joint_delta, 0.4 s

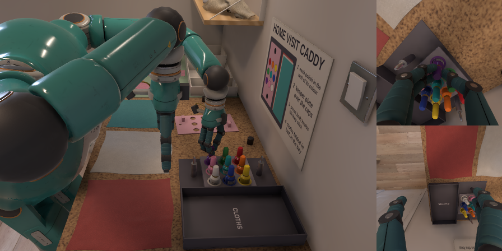R joints 99 91 -55 129 114 -98 -25, 353 -263 1051, 0 0 -100, 0 100 0, 126, tips 0 -75 146, 12 74 147, -12 74 147. L joints 104 32 -84 84 -89 77 119, 500 -17 857, 2 -4 -100, 71 71 -1, 7, tips 0 11 145, 12 -12 146, -12 -14 147. Torso joints 441. Base. Camera 354 -786 1411, 7 85 -52, 100 -7 3

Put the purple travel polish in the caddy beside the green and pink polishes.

L495497497497496495499493t500495498i500503499m500505498 B500500500
